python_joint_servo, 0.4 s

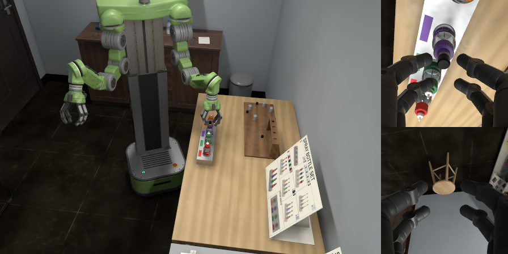R joints 32 -3 76 66 54 -140 -37, 522 -470 288, 43 -26 -87, 52 85 0, 40, tips 18 -28 146, 18 28 147, -18 28 146, -18 -28 146. L joints 6 -5 66 60 61 -146 -44, 550 239 142, 16 -2 -99, 13 99 0, 29, tips 19 22 146, 18 -23 147, -18 -22 147, -18 21 147. Torso joints 748. Base. Camera 1798 -293 1254, -72 24 -65, 30 95 2
right.servo_j([0.558, -0.052, 1.330, 1.144, 0.945, -2.436, -0.638])
right.gripper.move(0.040)
right.move_thumb(0.018, -0.028, 0.146)
right.move_index(0.018, 0.028, 0.147)
right.move_middle(-0.018, 0.028, 0.146)
right.move_ring(-0.018, -0.028, 0.146)
left.servo_j([0.113, -0.088, 1.146, 1.055, 1.068, -2.548, -0.769])
left.gripper.move(0.029)
left.move_thumb(0.019, 0.022, 0.146)
left.move_index(0.018, -0.023, 0.147)
left.move_middle(-0.018, -0.022, 0.147)
left.move_ring(-0.018, 0.021, 0.147)
torso.move(0.748)
base.move(0.000, 0.000, 0.000)

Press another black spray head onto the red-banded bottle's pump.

left.servo_j([0.118, -0.087, 1.201, 1.016, 1.100, -2.589, -0.732])
left.move_thumb(0.019, 0.023, 0.146)
left.move_index(0.018, -0.022, 0.147)
left.move_ring(-0.018, 0.022, 0.147)
